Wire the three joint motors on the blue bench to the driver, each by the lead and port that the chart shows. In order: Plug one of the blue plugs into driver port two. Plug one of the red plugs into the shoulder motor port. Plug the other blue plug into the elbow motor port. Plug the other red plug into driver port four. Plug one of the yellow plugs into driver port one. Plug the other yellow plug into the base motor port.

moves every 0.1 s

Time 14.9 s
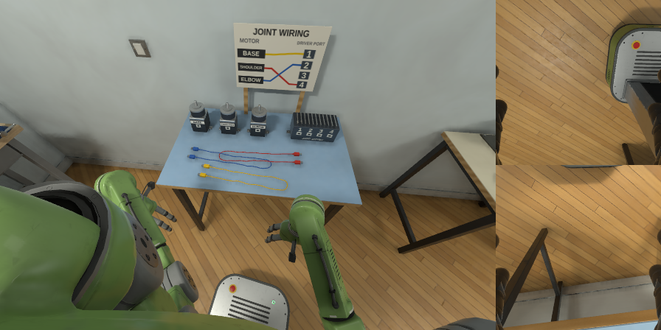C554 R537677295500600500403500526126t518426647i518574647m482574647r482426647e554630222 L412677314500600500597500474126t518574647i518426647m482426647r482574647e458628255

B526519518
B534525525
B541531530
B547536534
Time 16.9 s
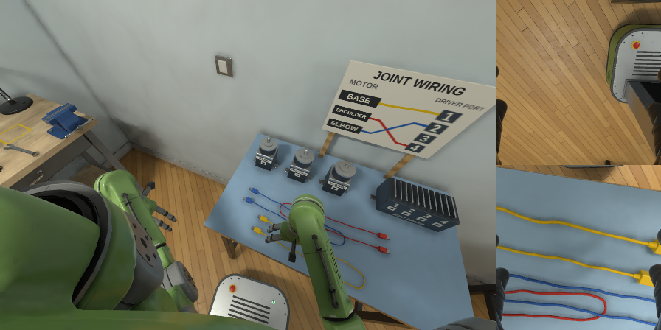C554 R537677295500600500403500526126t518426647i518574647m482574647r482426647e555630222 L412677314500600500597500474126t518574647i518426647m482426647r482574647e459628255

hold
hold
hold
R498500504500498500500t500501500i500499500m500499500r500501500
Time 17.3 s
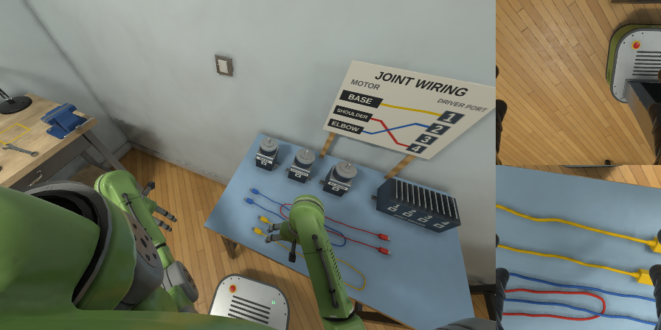C555 R538677294500600500403500526126t518426647i518574647m482574647r482426647e555630221 L412678314500600500597500474126t518574647i518426647m482426647r482574647e459628254

R496500511500495500500t500507500i500494500m500494500r500506500
R493501518500491500500t500512500i500488500m500488500r500512500
R491502523500488500500t500511500i500489500m500489500r500511500
R490502525500486500500t500509499i500489499m500489499r500511499
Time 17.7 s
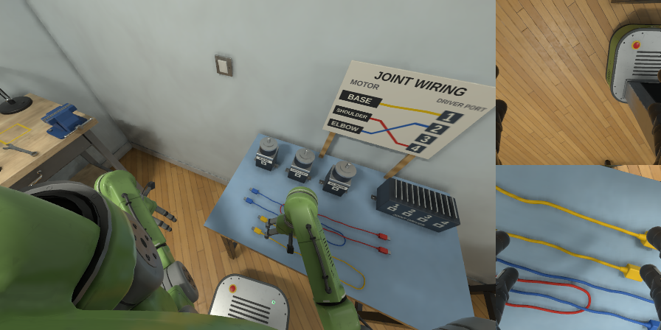C555 R535678301500600500401500514110t518437647i518563647m482563647r482437647e553631229 L412678314500600500597500474126t518574647i518426647m482426647r482574647e459628254

R490502524501485500500t500506500i500489500m500489500r500511500
R491502522501484500500t500505500i500489500m500489500r500511500
R492501521501484501500t500505500i500488500m500488500r500512500
R492501520500484501500t500507500i500489500m500489500r500511500
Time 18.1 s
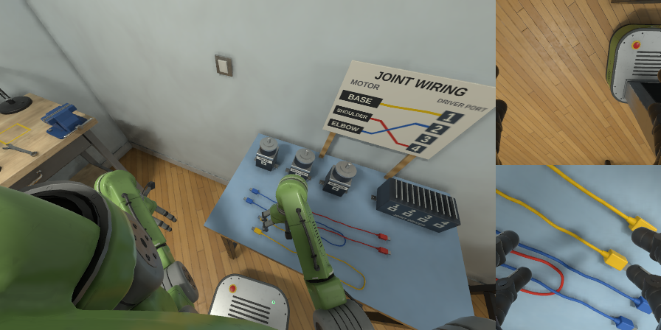C555 R531679311500600500400500491090t518444647i518550647m482550647r482450647e550632239 L412678314500600500597500474126t518574647i518426647m482426647r482574647e459628254

R492502519500484500500t500508500i500489500m500489500r500511500
R492502519501483500500t500508500i500488500m500488500r500512500
R492502519501483500500t500509500i500488500m500488500r500512500
R492502519501484500500t500509500i500494500m500494500r500506500
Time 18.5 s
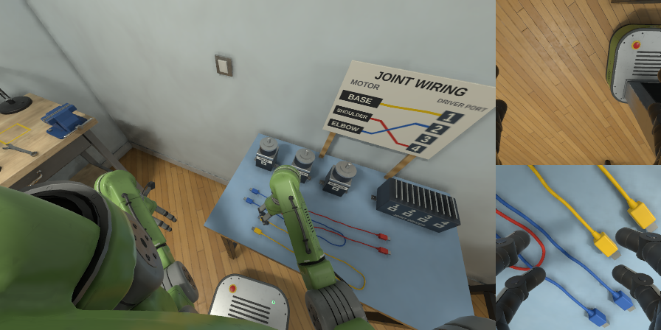C555 R527680320500600499406500467067t518454647i518537647m482537647r482463647e548633247 L412678313500600500597500474126t518574647i518426647m482426647r482574647e459628254

R493502519501484500500t500509500i500495500m500495500r500505500
R493502518501483501500t500511500i500496500m500496500r500504500
R492502518501483501500t500503500i500494499m500494499r500506499
R492502519501484500500t500512498i500479495m500479495r500521495
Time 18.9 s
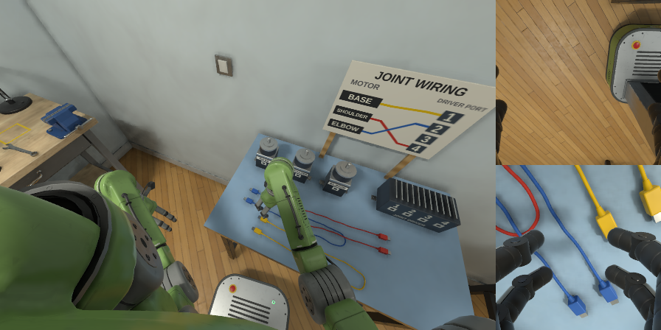C555 R524682328500600500416500445050t518465647i518531647m482531647r482469647e545633256 L412678313500600500597500474126t518574647i518426647m482426647r482574647e459628254

R492502519500484500500t500503500i500499500m500499500r500501500
R492503520500484500500t500510498i500491498m500491498r500509498
R492503520501484500500t500499501i500510502m500510502r500490502
R492504521501484500500
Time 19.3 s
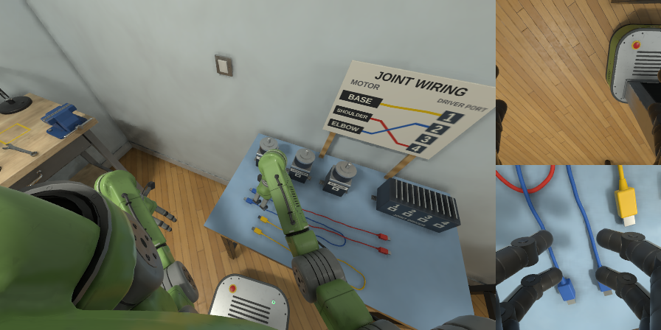C555 R520683337500600499432499427034t518473646i518523645m482523645r482477645e542632265 L412678313500600500597500474126t518574647i518426647m482426647r482574647e459628254

R491505521501484500500
R491506522501486501500
R491507522501488501500
R493508520501491500500
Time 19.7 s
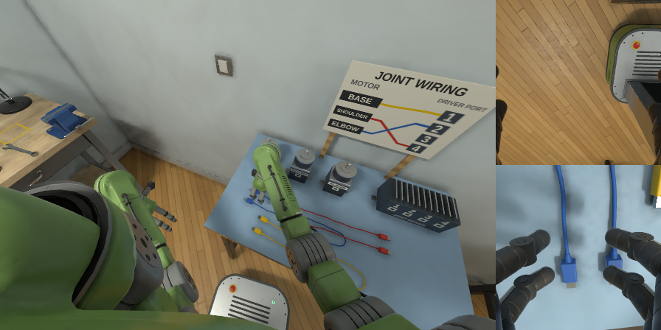C555 R516686347500600499449499414045t518470647i518530646m482530646r482470646e539630274 L412678313500600500597500474126t518574647i518426647m482426647r482574647e459628254

R494508515501494500500
R496506509
R498504505
hold
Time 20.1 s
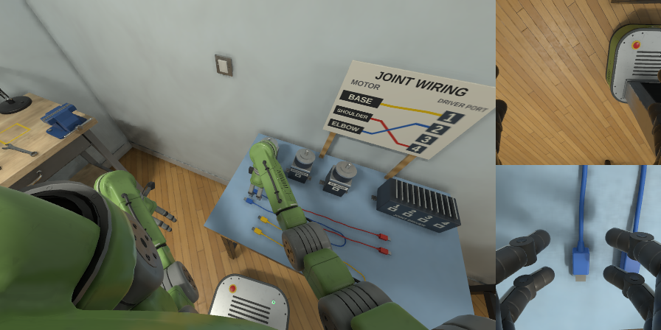C555 R514689352500600499454499411045t518470647i518530646m482530646r482470646e537628279 L412678313500600500597500474126t518574647i518426647m482426647r482574647e459628253

R501501499
hold
hold
R500499499
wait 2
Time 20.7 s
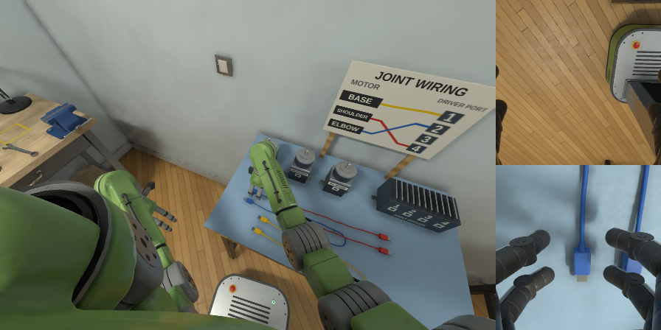C555 R514690352500600500453500412045t518470647i518530646m482530646r482470646e537628279 L412678313500600500597500474126t518574647i518426647m482426647r482574647e459628254

R501498498
hold
hold
hold
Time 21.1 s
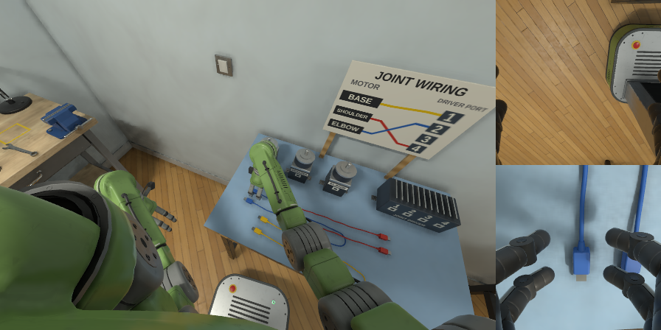C555 R514689352500600500453500412045t518470647i518530646m482530646r482470646e537628278 L412678313500600500597500474126t518574647i518426647m482426647r482574647e459628254

R502505497500501500500t500506500i500495500m500495500r500505500
R503509495t500512500i500489500m500489500r500511500
R502512494500501500500t500512500i500488500m500488500r500512500
R502512496t500513500i500488500m500488500r500512500
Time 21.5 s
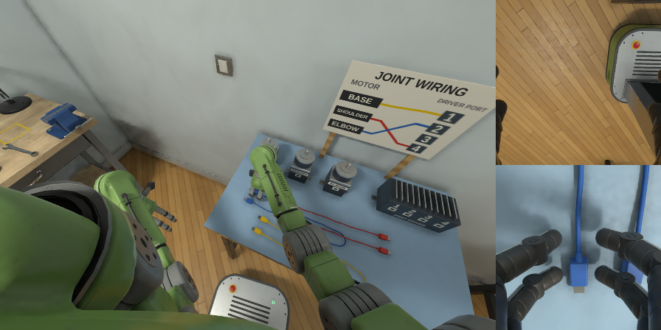C555 R515693350500600499452499412024t518481647i518521647m482521647r482479646e538629277 L412678313500600500597500474126t518574647i518426647m482426647r482574647e459628254

R501510498t500506500i500490500m500490500r500510500
R501506499t500506500i500495500m500495500r500505500
Rt500501500
Rt500507497i500492496m500491496r500509496
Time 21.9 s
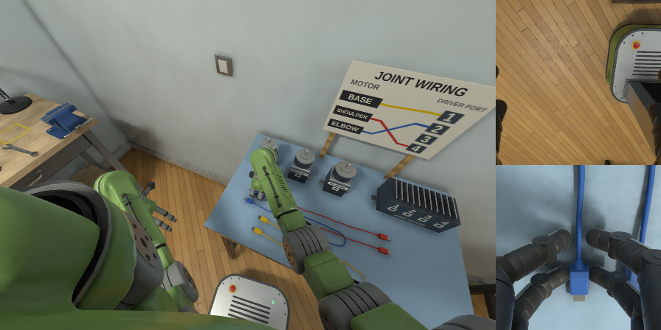C555 R515695351500600500452500412011t518487647i518514647m482516647r482484647e538630277 L412678313500600500597500474126t518574647i518426647m482426647r482574647e459628254

R501501498500501500500t500513493i500482491m500480491r500519491
Rt500517491i500477488m500474487r500526487
Rt500514493i500481490m500474487r500526487
R500500499t500515493i500479489m500471486r500528486
R502499499t500518490i500474485m500467481r500533481
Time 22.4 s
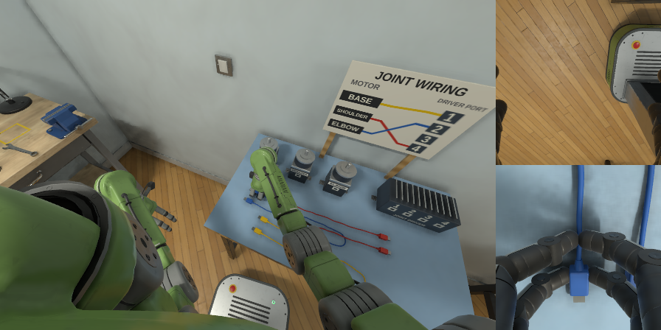C555 R515696351500600500451500413000t519494644i518508644m482514646r482486646e538630277 L412678313500600500597500474126t518574647i518426647m482426647r482574647e459628254

R508491496t500521488i500470481m500463478r500537478
R518481492t500522487i500469480m500462477r500538477
R533476486500505500500
R548477480500510500500m500462476r500538476
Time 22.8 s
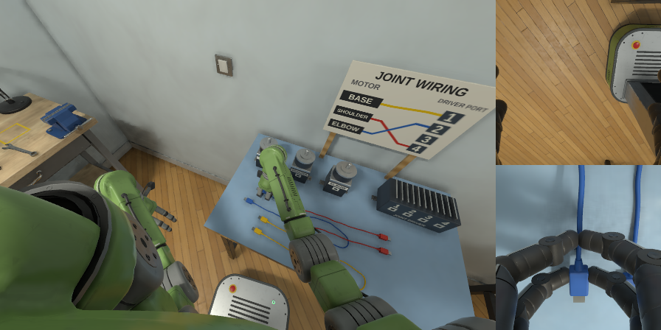C555 R525688346500600500447500415000t519494644i518507643m482514645r482486645e542631272 L412678313500600500597500474126t518574647i518426647m482426647r482574647e459628253

R557482477500515500500e523509475
R560487475500518500500e522509476
R561491475499521500500e520507479
R560493476499523500500e518503479
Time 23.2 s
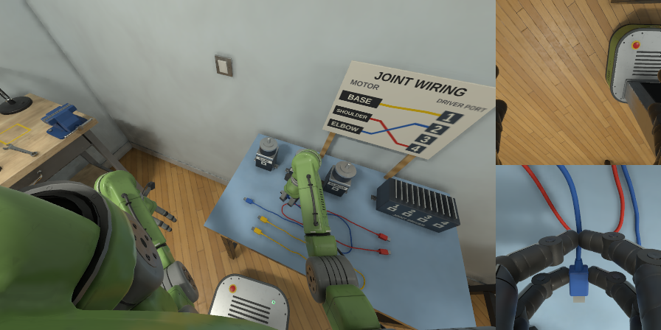C555 R549683337499600501426500432000t518494644i518507643m482514645r482486645e551635262 L412678313500600500597500474126t518574647i518426647m482426647r482574647e459629254

R560496475499524500500
R559497475499525499500
R559498475499525499500
R558498476499526500500
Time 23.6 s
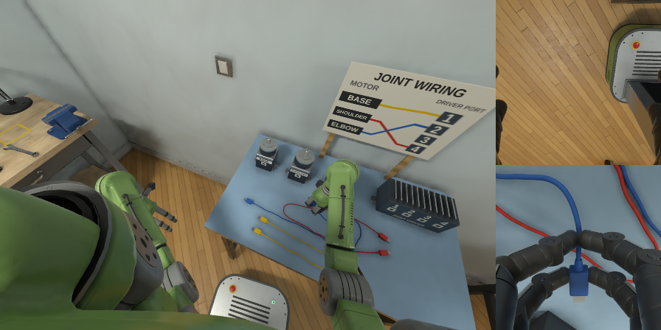C555 R574683327499600501407499463000t518494644i518507643m482514645r482486645e557636254 L412679313500600500597500474126t518574647i518426647m482426647r482574647e459629254

R558499475500526500500
R558500475500526499500
R558500476499525499500
R558501476499524499500
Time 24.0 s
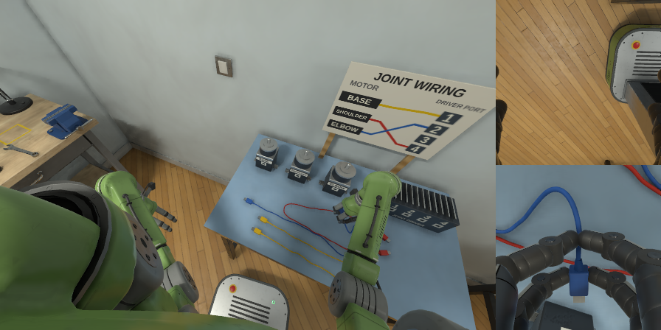C555 R598683317498600501400498499000t518494644i518507643m482514645r482486645e562636251 L412679314500600500597500474126t518574647i518426647m482426647r482574647e459629254

R559501475500523499500
R560502475500522499500
R560503475500520499500
R561503476500518499500e527499505
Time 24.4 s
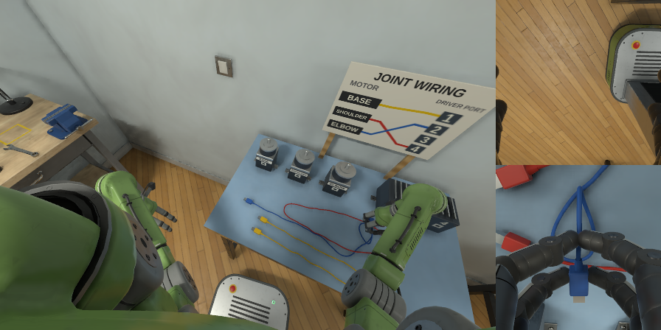C555 R624684307498600501405498530000t518494644i518507643m482514645r482486645e571635251 L412678314500600500597500474126t518574647i518426647m482426647r482574647e459629254

R561503478500513499500e531498507
R559502482500508499500e533496508 Le500501500
R551501489
R541501495
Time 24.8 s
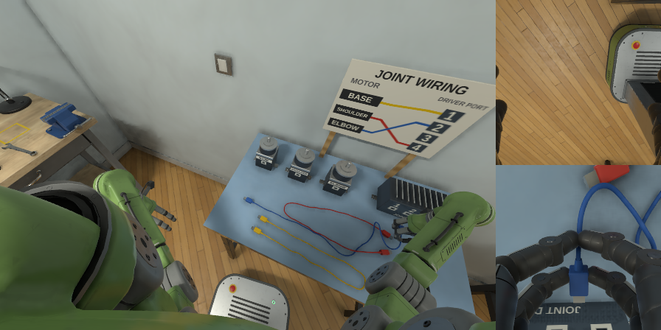C555 R646684301498600501408497539000t518494644i518507643m482514645r482486645e584631255 L412676313500600500597500474126t518574647i518426647m482426647r482574647e458627254

R527500502
R515499506
R506498505
hold
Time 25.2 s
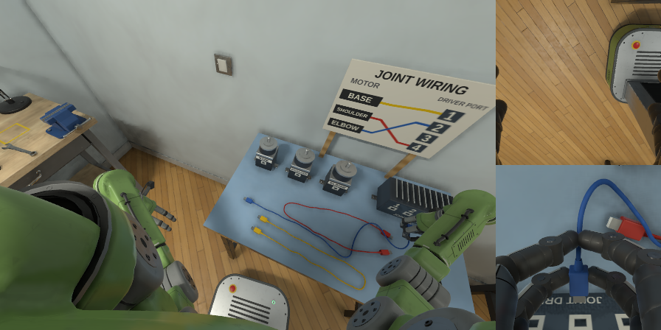C555 R653684303499600501408498539000t518494644i518507643m482514645r482486645e591628258 L412676313500600500597500474126t518574647i518426647m482426647r482574647e458627254

hold
hold
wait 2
R499500500
R498500500
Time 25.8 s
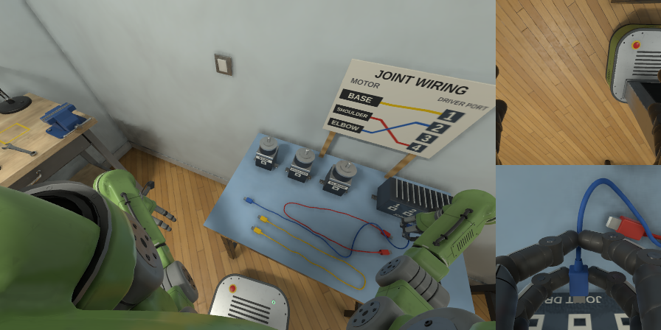C555 R653684303499600501408499539000t518494644i518507643m482514645r482486645e591628258 L412676313500600500597500474126t518574647i518426647m482426647r482574647e458627254

hold
hold
hold
R501499502
R502499505
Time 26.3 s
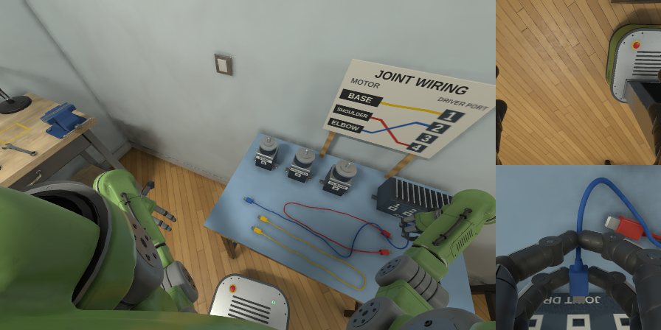C555 R653684303499600501408499539000t518494644i518507643m482514645r482486645e591628258 L412676313500600500597500474126t518574647i518426647m482426647r482574647e459627254

R503499507
R504499508
R504499508
R503499508
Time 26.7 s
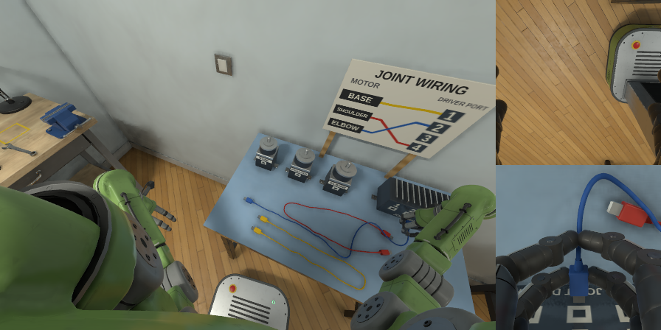C555 R655684307499600501408499539000t518494644i518507643m482514645r482486645e593626260 L412676313500600500597500474126t518574647i518426647m482426647r482574647e458627254

R503499508
R503498508
R503498507
R502499506
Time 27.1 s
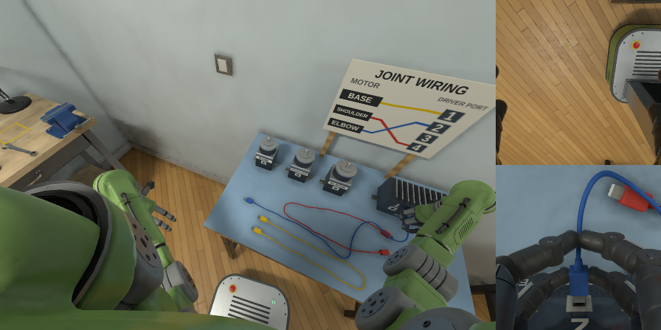C555 R656684310499600501408499539000t518494644i518507643m482514645r482486645e595624263 L412676313500600500597500474126t518574647i518426647m482426647r482574647e458627254

R502499504
R501499503
hold
R500499501
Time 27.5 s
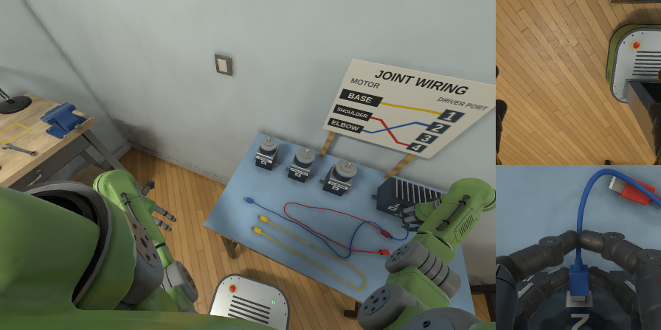C555 R657684312499600501408499539000t518494644i518507644m482514645r482486645e596623265 L412676313500600500597500474126t518574647i518426647m482426647r482574647e459627254

hold
hold
R501499503
R502498506
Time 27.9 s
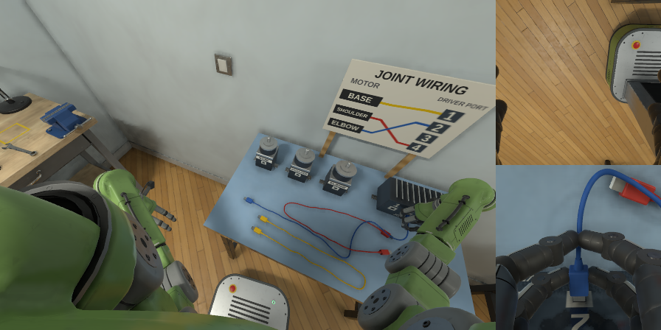C555 R657684312499600501408499539000t518494644i518507644m482514645r482486645e597623265 L412677314500600500597500474126t518574647i518426647m482426647r482574647e459627254

R503498508
R504498509
R503498508
hold
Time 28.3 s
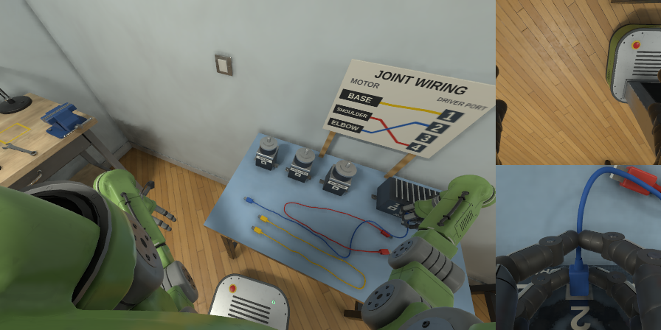C555 R658684315499600501408499539000t518494644i518507644m482514645r482486645e598621267 L412676314500600500597500474126t518574647i518426647m482426647r482574647e459627255

R501499503
R500499500
R500499499
R499499499
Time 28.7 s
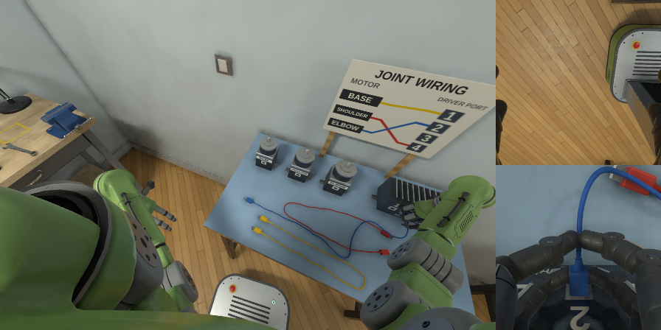C555 R658684314499600501408499539000t518494644i518507644m482514645r482486645e597622266 L412676314500600500597500474126t518574647i518426647m482426647r482574647e459627254

R499499499
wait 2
Rt500518489i500473483m500466480r500534480
Rt500501497i500491494m500484492r500516492
Rt500482502i500515502m500508500r500492500
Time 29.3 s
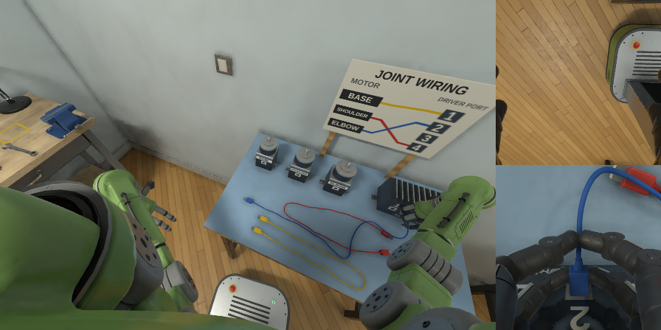C555 R658684314499600501408499539000t518494644i518507644m482514646r482486645e597622266 L412676313500600500597500474126t518574647i518426647m482426647r482574647e459627254

Rt500475503i500524503m500517501r500483501
Rt500474503i500528504m500519501r500481501
Rt500487501i500517502
Rt500497500i500506500m500506500r500495500
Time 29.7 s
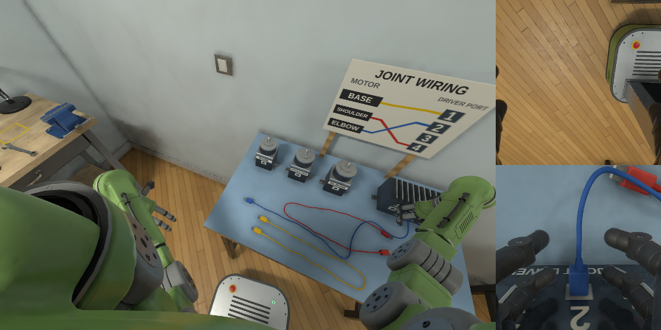C555 R658684314499600501408499539048t518467646i518531647m482531646r482469646e597622265 L412676313500600500597500474126t518574647i518426647m482426647r482574647e458627254

Rm500501500
Ri500499500m500499500
Ri500499500
R498495498500501500500
R495488495500504500500
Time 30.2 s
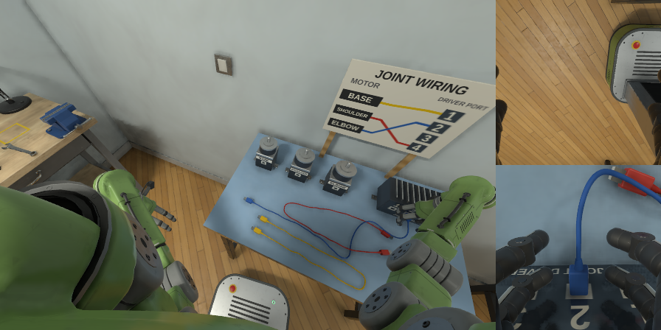C555 R657683313499600501409499540047t518469646i518531646m482532646r482468646e597622265 L412676313500600500597500474126t518574647i518426647m482426647r482574647e458627254

R491484492500512500500
R487485490500521500500
R484489489499528500500
R483493489499532500500
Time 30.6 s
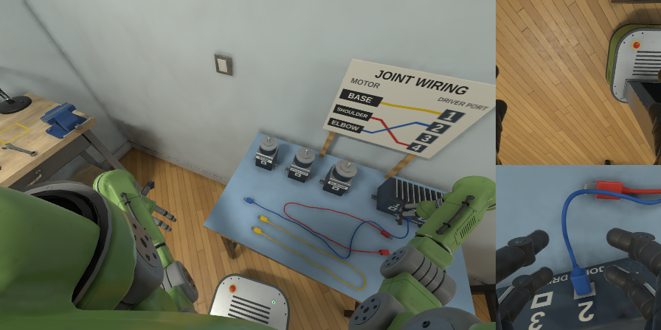C555 R652678309500600501426500568047t518469646i518531646m482531646r482468646e592623262 L412676313500600500597500474126t518574647i518426647m482426647r482574647e459627254

R483497490500533501500
R484499493500532501500
R485501495500532500500
R486502497500532500500
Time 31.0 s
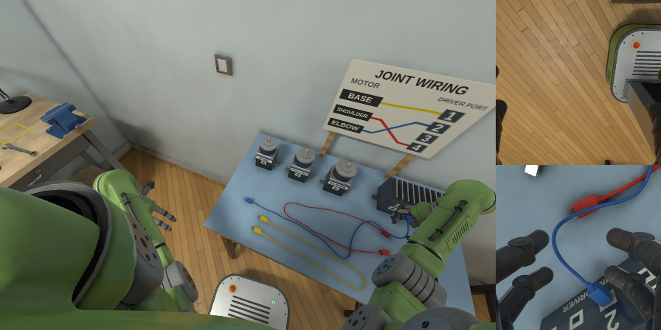C555 R646678306501600501466499594047t518469646i518531646m482531646r482469646e586624258 L412676313500600500597500474126t518574647i518426647m482426647r482574647e459627254

R487502499500532501500
R488503499500533501500
R489504500499533500500
R490504501500532500500
